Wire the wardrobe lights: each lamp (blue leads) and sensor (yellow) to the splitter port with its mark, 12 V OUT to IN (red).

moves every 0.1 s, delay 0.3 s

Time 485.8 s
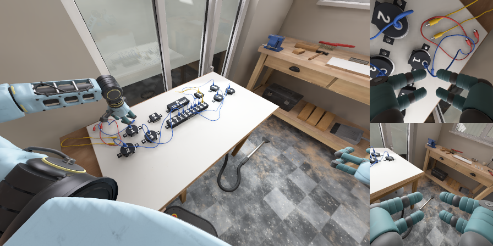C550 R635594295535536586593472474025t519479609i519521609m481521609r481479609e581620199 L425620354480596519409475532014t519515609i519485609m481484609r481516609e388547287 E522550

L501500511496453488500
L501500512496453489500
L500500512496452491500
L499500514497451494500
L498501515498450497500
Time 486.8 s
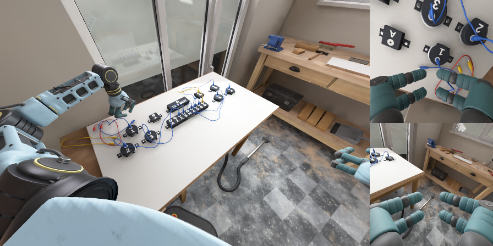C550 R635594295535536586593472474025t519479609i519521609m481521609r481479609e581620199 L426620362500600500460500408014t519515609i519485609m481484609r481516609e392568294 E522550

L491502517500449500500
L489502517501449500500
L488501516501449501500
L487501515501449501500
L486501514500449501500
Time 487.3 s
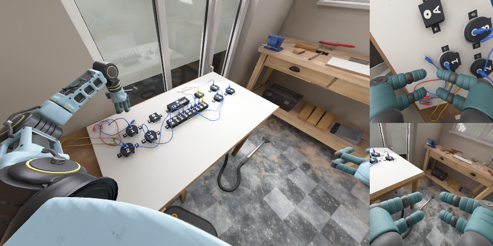C550 R635594295535536586593472474025t519479609i519521609m481521609r481479609e581620199 L422620370500600499545499411014t519515609i519485609m481484609r481516609e399576300 E522550

L485501513501449500500
L484502512501449500500
L484504511501449501500
L483509511500451501500e507501506
L483528513500463501500
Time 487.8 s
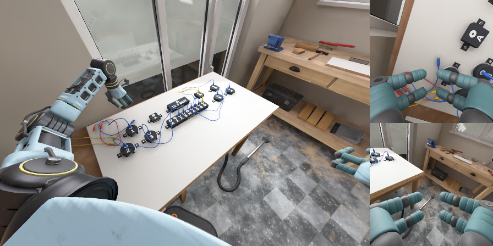C550 R635594295535536586593472474025t519479609i519521609m481521609r481479609e580620199 L416620377500600500595499470014t519515609i519485609m481484609r481516609e403578303 E522550

L483546516500477500500
L486550515501490500500
L490541512501497501500
L494524507
L497511503
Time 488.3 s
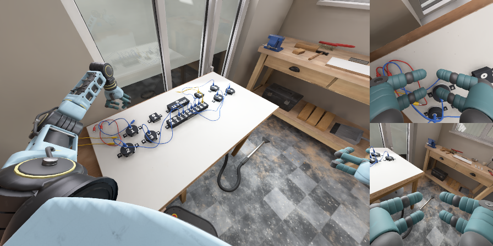C550 R635594295535536586593472474025t519479609i519521609m481521609r481479609e580620199 L409631382501600499596499528014t519515609i519485609m481484609r481516609e409581307 E522550

hold
hold
hold
hold
L508501497500510500500t500501500i500499500m500499500r500501500
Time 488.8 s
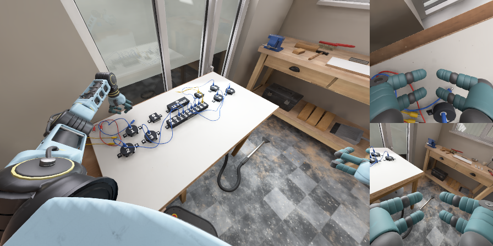C550 R635594295535536586593472474025t519479609i519521609m481521609r481479609e580620199 L408639384500600500596500529014t519515609i519485609m481484609r481516609e411583308 E522550

L516501493500519500500
L522502489500526500500
L523501488500528499500
L523501488499529499500
L523501488499529499500
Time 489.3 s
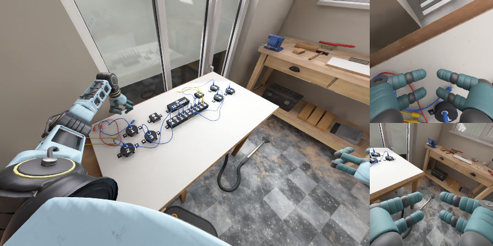C550 R635594295535536586593472474025t519479609i519521609m481521609r481479609e580620199 L411639383499600500599501515016t519516609i519484609m481484609r481516609e409584306 E522550

L523502488499529500500
L522501489499527499500
L515501493499518499500
L507501497500509499500
L501501499
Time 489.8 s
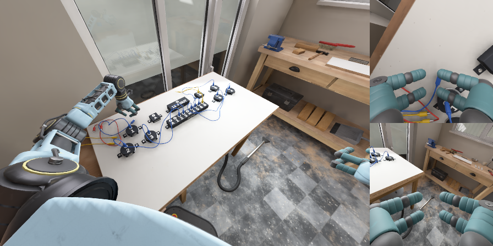C550 R635594295535536586593472474025t519479609i519521609m481521609r481479609e580620199 L421639378499600501597501475016t519516609i519484609m481483609r481517609e406585303 E522550

hold
hold
hold
L499508501
L498515501499501500500
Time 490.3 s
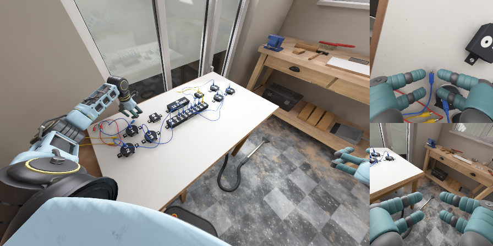C550 R635594295535536586593472474025t519479609i519521609m481521609r481479609e580620199 L425639376500600501592501460016t519516609i519484609m481483609r481517609e405585302 E522550

L498519500
L499519500
L499517500
L499515500
L499512501
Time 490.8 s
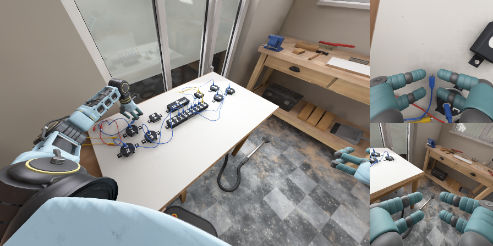C550 R635594295535536586593472474025t519479609i519521609m481521609r481479609e580620199 L424644376500600500591500459016t519516609i519484609m481483609r481517609e407586302 E522550

L499510501
L499508501
L500506500
hold
L499504500
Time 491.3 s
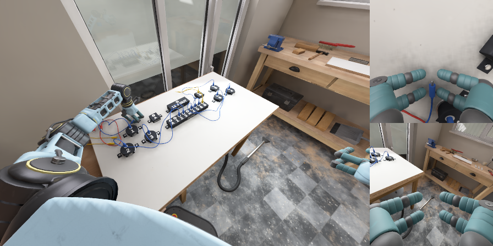C550 R635594295535536586593472474025t519479609i519521609m481521609r481479609e580620199 L424650376500600500591500459016t519516609i519484609m481483609r481517609e408589302 E522550

L499504500500500500500m500500501
Lt500496501i500504501m500504501r500496501
hold
Lt500496501i500505501m500504501r500496501
Lt500495500i500505500m500505500r500495500
Lt500495500i500505500m500505500r500500501
Lt500495500i500505500m500499500r500501500
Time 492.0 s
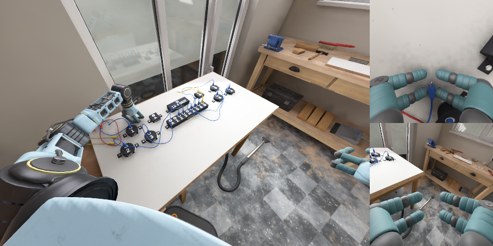C550 R635594295535536586593472474025t519479609i519521609m481521609r481479609e580620199 L424650376500600500591500459011t519513609i519486609m481486609r481514609e408589302 E522550

Lt500495500i500505500
Lt500500499i500501499m500501499r500499499
Lt500499498i500503497m500506497r500495497
Lt500497497i500506495m500510495r500491495
Lt500495496i500507494m500510494r500490494
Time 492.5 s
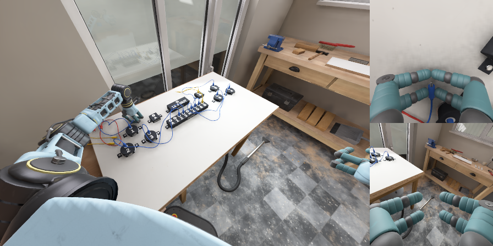C550 R635594295535536586593472474025t519479609i519521609m481521609r481479609e580620199 L424650376500600500591500459000t519506609i519493609m481488608r481513608e408589302 E522550

L500501501t500496497m500509495r500491495
L500500501
L500498503i500506496
L500497508
L502496516
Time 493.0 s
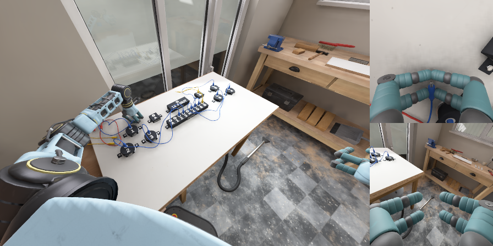C550 R635594295535536586593472474025t519479609i519521609m481521609r481479609e580620199 L424650376500600500591500459000t519506607i519494607m481490608r481511608e408589302 E522550

L503497523
L503498527t500498499i500504497m500507496r500493496
L503500527t500502501i500499500m500502499r500498499
L503502525i500498501m500501499
L503504520r500498499
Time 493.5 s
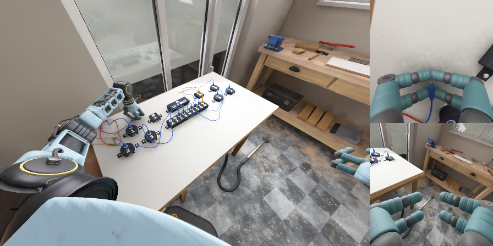C550 R635594295535536586593472474025t519479609i519521609m481521609r481479609e580620199 L425648383500600500591500459000t519506607i519494607m481490608r481512608e415588308 E522550

L502505514
Lt500501500i500499500r500499499
L499503503t500505501i500495501m500498500r500502500
L499502501t500510501i500490501m500494500r500505500
Lt500510501i500490501m500493500r500506500
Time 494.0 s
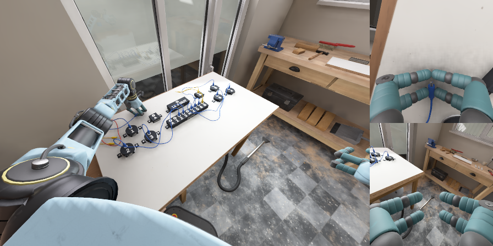C550 R635594295535536586593472474025t519479609i519521609m481521609r481479609e580620199 L427650390500600500591500459000t519508608i519492608m481489609r481512609e425585315 E522550

Lm500494500r500506500
Lt500505500
hold
Li500499500
L499500501r500500501
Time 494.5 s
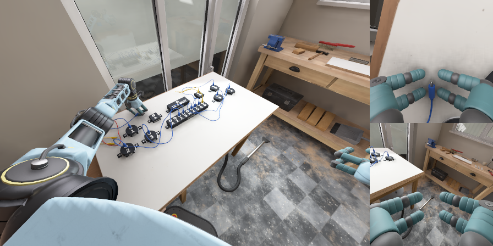C550 R635594295535536586593472474025t519479609i519521609m481521609r481479609e580620199 L427650391500600500591500459020t519518609i519482609m481482609r481519609e425585315 E522550

L499497501t500501501
L499491501t500500501
L499484500t500499500
L499479500i500502500m500501500r500498499
L499475500t500497498i500505498m500505498r500495497
L499479501t500498499i500502499m500502499r500497498
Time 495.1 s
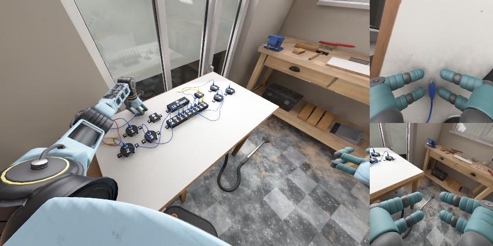C550 R635594295535536586593472474025t519479609i519521609m481521609r481479609e580620199 L427648391500600500591500459023t519521609i519481609m481481609r481519609e425585315 E522550

L499487501t500496498i500505497m500505497r500495497
L499496500t500500501i500498501m500498501r500502501
hold
Lm500497502r500503502
hold
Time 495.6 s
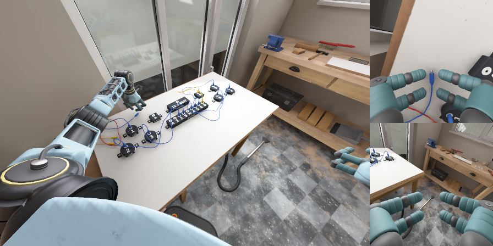C550 R635594295535536586593472474025t519479609i519521609m481521609r481479609e580620199 L427639391500600500591500459015t519517607i519485607m481485607r481515607e422583315 E522550

hold
L501500500500509500500
L503499499500519500500
L505497497500531500500
L505496496500540500500e491497497
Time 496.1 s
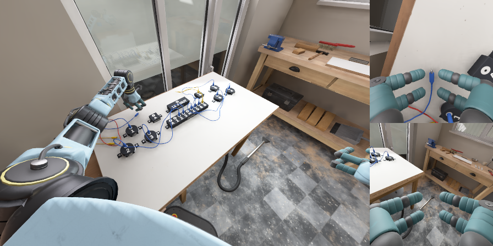C550 R635594295535536586593472474025t519479609i519521609m481521609r481479609e580620199 L427639391500600500590500457019t519518609i519482609m481482609r481518609e422583315 E522550

L506495494500545500500
L505495493500546500500
L505495493499546499500
L503495493499547499500t500499500
L502495492499547500500t500498499i500503499m500503499r500497499
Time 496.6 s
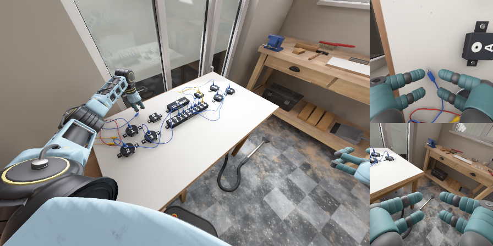C550 R635594295535536586593472474025t519479609i519521609m481521609r481479609e580620199 L430637388499600501551501414019t519518609i519482609m481482609r481518609e418582313 E522550

L501496492499547500500t500498500i500502500m500502500r500498500
L501495492499546500500t500498499i500504498m500504498r500496498
L499495493499546499500t500500501i500500501m500500501r500500501
L498496493500547499500t500498499i500503499m500503499r500497499
L496497493500547500500t500500501i500499501m500499501r500501501
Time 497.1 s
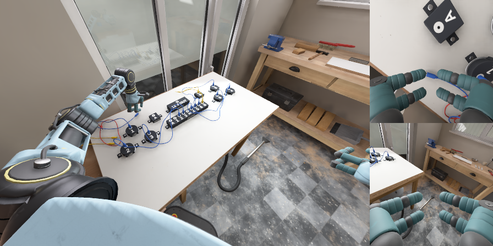C550 R635594295535536586593472474025t519479609i519521609m481521609r481479609e580620199 L431635385499600500487500401016t519516608i519484608m481484608r481516608e415582311 E522550

L494498493500547500500
L491500493499546500500m500499501r500501501
L489501493499546500500
L487502494499547500500
L487502495500547500500
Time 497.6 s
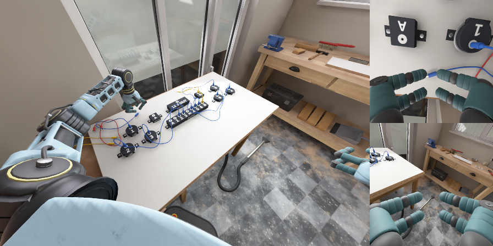C550 R635594295535536586593472474025t519479609i519521609m481521609r481479609e580620199 L429633382500600501420500440015t519516609i519485609m481485609r481515609e409580308 E522550

L487503497500547500500
L487504497500546500500
L487506498499544500500
L489513497499534500500e495496497
L492519496500521500500
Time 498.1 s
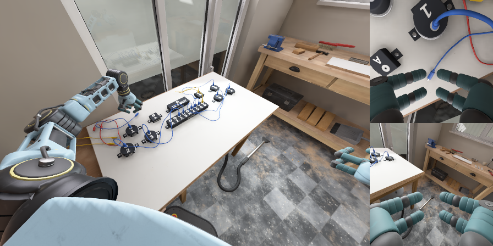C550 R635594295535536586593472474025t519479609i519521609m481521609r481479609e580620199 L424634379500600501400500508015t519516609i519484609m481485609r481515609e405578305 E522550

L495517496
L497509498500503500500
hold
hold
hold
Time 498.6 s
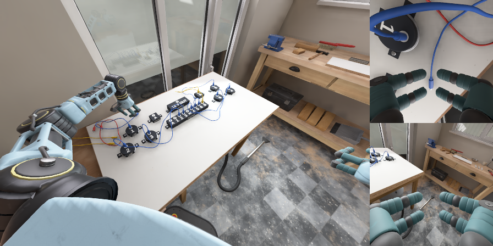C550 R635594295535536586593472474025t519479609i519521609m481521609r481479609e581620199 L421639378500600500408500540015t519516609i519484609m481485609r481515609e403577304 E522550

L500506501t500498499i500502499m500502499r500498499
L501512502t500494496i500509495m500509495r500491495
L501518502t500498498i500503498m500503498r500497498
L501519501t500493496i500510494m500510494r500490494
L500519501t500500501i500501501m500501501r500499501
L499517500t500495498i500507497m500507496r500493496
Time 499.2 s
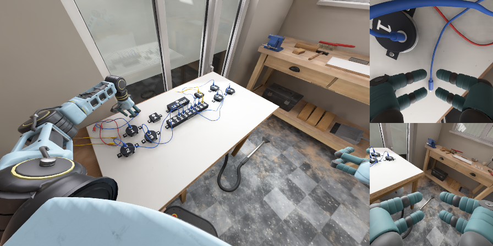C550 R635594295535536586593472474025t519479609i519521609m481521609r481479609e581620199 L421641378500600500408500540011t519514608i519487608m481487608r481513608e404578304 E522550

L499514500t500502503i500496504m500496504r500504504
L499511501i500496504
L499510501
L499509501
L499507500m500499501r500501501
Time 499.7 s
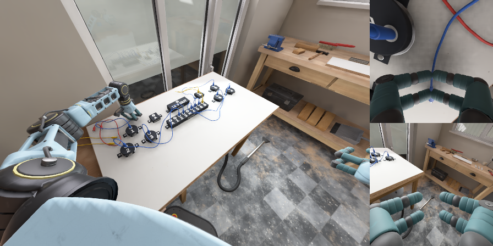C550 R635594295535536586593472474025t519479609i519521609m481521609r481479609e581620199 L422648378500600500408500540000t519509606i519494605m481493605r481507605e406581305 E522550

L499507500500501500500t500496501i500504501r500496501
hold
Lr500499501
Lt500496501i500504501r500502501
L500507500t500496501
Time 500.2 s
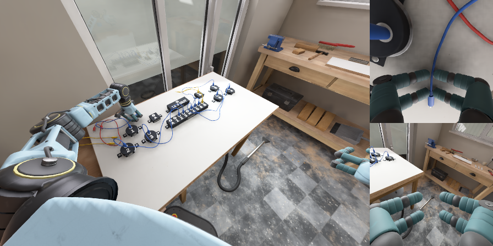C550 R635594295535536586593472474025t519479609i519521609m481521609r481479609e580620199 L421650379500600501409500540001t519509608i519491608m481489608r481509608e406581305 E522550

Lt500499501i500500501r500500501
Lt500496497i500507495m500508495r500492495
Lt500491492i500514488m500515488r500484488
Lt500488489i500519482m500519483r500481482
Li500517484m500517485r500483484
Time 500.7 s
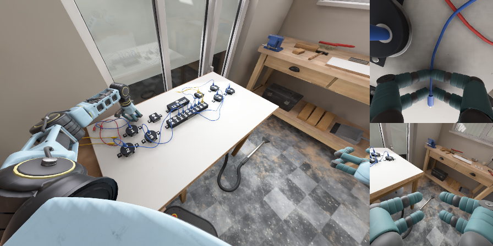C550 R635594295535536586593472474025t519479609i519521609m481521609r481479609e580620199 L421650379500600500409499541000t518507609i519493609m481489608r481509609e406581306 E522550

L500504501t500490492i500516486m500515487r500484486
L500502501t500491493i500514488m500513490r500487490
L500500501
L500499501i500515487r500486489
L500497501t500490492i500516486m500514488r500486488
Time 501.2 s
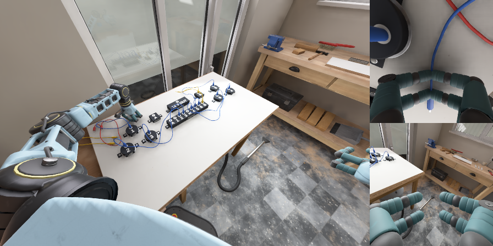C550 R635594295535536586593472474025t519479609i519521609m481521609r481479609e581620199 L421650379500600501409500541000t519505606i519495606m481493605r481505605e406581305 E522550

L500494501t500490493i500515488m500514489r500486489
L499489500t500493495i500511491m500510492r500490492
L499484500t500495497i500507495m500507496r500493496
L499480500
L500478501i500508494r500493495
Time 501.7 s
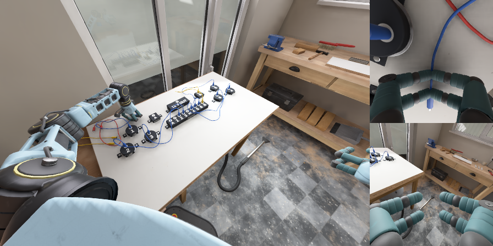C550 R635594295535536586593472474025t519479609i519521609m481521609r481479609e581620199 L421648378500600500409500541000t519505607i519495607m481493607r481505607e406580305 E522550

L499481501
L499489501t500494496
hold
hold
hold
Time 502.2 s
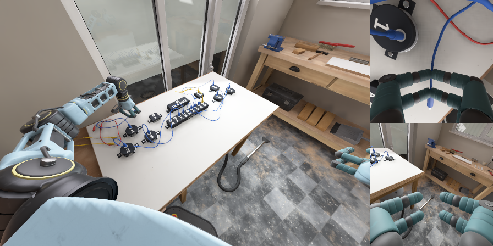C550 R635594295535536586593472474025t519479609i519521609m481521609r481479609e581620199 L421640378500600501409499541000t519506608i519495608m481493607r481505607e404577304 E522550

L501494501504506502500
L502486501508514504500
L503475502513523507500
L504468502515529510500i500510493m500508494r500492494
L505464503516532513500t500492494i500512491m500510492r500490492
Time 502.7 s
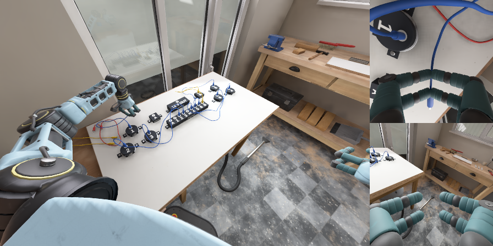C550 R635594295535536586593472474025t519479609i519521609m481521609r481479609e581620199 L422638378499600503410497544000t519506608i519495608m481493607r481505607e403577304 E522550

L508465503516533516500t500491493i500513489m500512490r500488490
L517473502516532518500t500490492i500515487m500514489r500486488
L525482500515532520500t500489490i500516484m500515486r500485485
L532490498514530521500t500488489i500518482m500517484r500483483
L537493498514530523500
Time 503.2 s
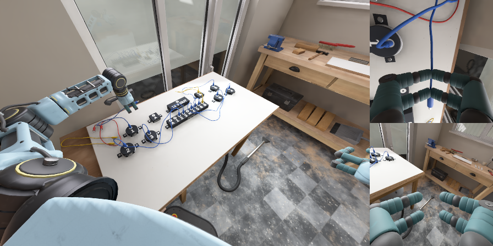C550 R635594295535536586593472474025t519479609i519521609m481521609r481479609e581620199 L424623380487595530442468575000t519506608i519495608m481493607r481505607e395569298 E522550

L539495497513528525500r500483484
L540494497513527527500i500517483
L540493497512525529500
L541493496511524531500
L542493496510522532500
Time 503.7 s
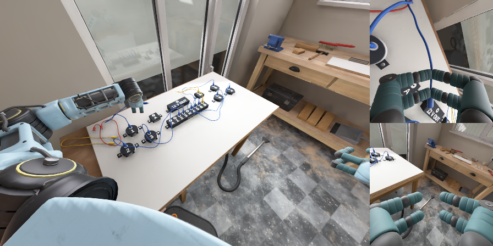C550 R635594295535536586593472474025t519479609i519521609m481521609r481479609e581620199 L441617380475576560502438579000t519505608i519496608m481493607r481504608e396571298 E522550

L543493495510520534500
L543493494510518535500
L544493493510516536500
L544494493509513537500
L545494493509511538500
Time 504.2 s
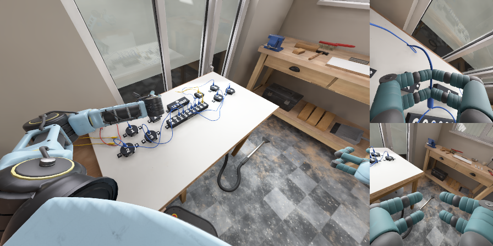C550 R635594295535536586593472474025t519479609i519521609m481521609r481479609e580620199 L460613378467550580558444559000t519505608i519496608m481493607r481504608e407581306 E522550

L545495492509509539500
L544499493508508538500
L534515499506505531500
L521533507505503523500
L508540511503502513500
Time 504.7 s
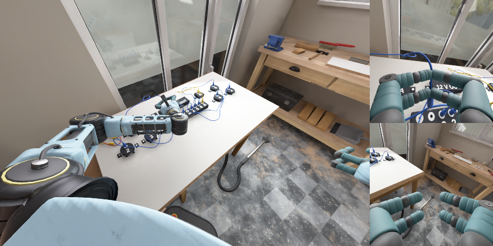C550 R635594295535536586593472474025t519479609i519521609m481521609r481479609e580620199 L478610375462520590588478542000t519505608i519496608m481493607r481504608e422588312 E522550

L500536511
L497523507
L497511503
hold
Lt500490492i500514487m500514488r500486487
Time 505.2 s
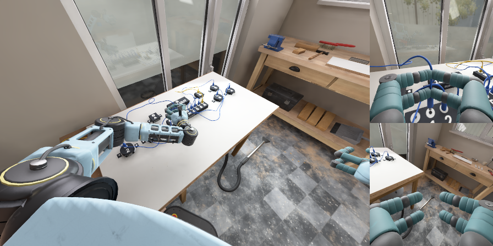C550 R635594295535537586593472474025t519479609i519521609m481521609r481479609e580620199 L486622378462504592592500538000t519505608i519496608m481493607r481504608e435593314 E522550

Lt500492495i500511492m500510492r500490492
Lt500494496i500508494m500508494r500492494
hold
Li500509493
hold
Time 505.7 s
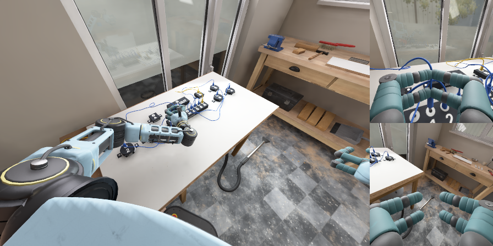C550 R635594295535536586593472474025t519479609i519521609m481521609r481479609e580620199 L485623378462505593593500538000t519506609i519495609m481493608r481505608e436594314 E522550

hold
L498500500
hold
hold
hold
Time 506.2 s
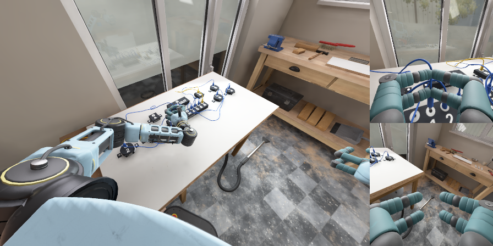C550 R635594295535536586593472474025t519479609i519521609m481521609r481479609e580620199 L485623378462505593593500538000t519506609i519495609m481493608r481505608e435594314 E522550

hold
hold
hold
hold
L501502499
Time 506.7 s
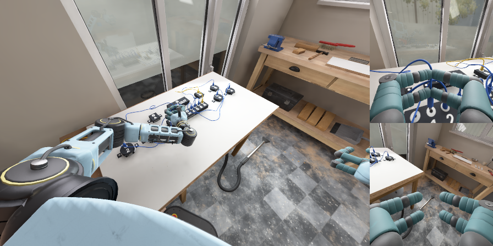C550 R635594295535536586593472474025t519479609i519521609m481521609r481479609e580620199 L485623378462505593593500538000t519506609i519495609m481493608r481505608e435594314 E522550

L502503499
L501505500
L499505501
L498506502
L498506503
